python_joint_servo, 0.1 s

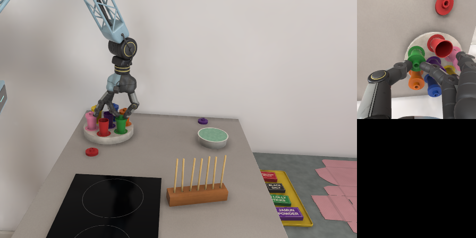R joints -10 33 14 117 -12 32 -125, 588 218 118, -2 2 -100, -92 39 3, 16, tips 0 -22 176, 30 97 176, 0 17 176, -30 99 175. Torso joints 662. Camera 452 -1009 687, 27 86 -43, 96 -27 7
arm.servo_j([-0.176, 0.584, 0.247, 2.037, -0.207, 0.560, -2.180])
arm.gripper.move(0.016)
arm.move_thumb(0.000, -0.022, 0.176)
arm.move_index(0.030, 0.097, 0.176)
arm.move_middle(0.000, 0.017, 0.176)
arm.move_ring(-0.030, 0.099, 0.175)
torso.move(0.662)

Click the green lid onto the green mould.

arm.servo_j([-0.173, 0.592, 0.250, 2.038, -0.205, 0.562, -2.182])
arm.gripper.move(0.001)
arm.move_thumb(0.000, -0.016, 0.174)
arm.move_index(0.030, 0.102, 0.173)
arm.move_middle(0.000, 0.009, 0.175)
arm.move_ring(-0.030, 0.102, 0.173)
torso.move(0.660)
